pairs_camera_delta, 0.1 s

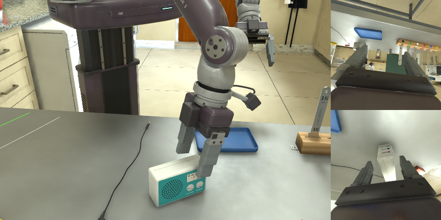R 55 95 577, -20 91 37, 43 42 -80, 71. L 257 -144 861, -3 94 -35, 100 0 -7, 94. Camera 1284, 0 -89 -46

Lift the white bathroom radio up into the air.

R: position x=-3 y=+23 z=+10 rotation rx=+0.0 ry=+0.2 rz=-0.4 grip=-3 | L: position x=+0 y=+0 z=+0 rotation rx=+0.0 ry=+0.0 rz=+0.0
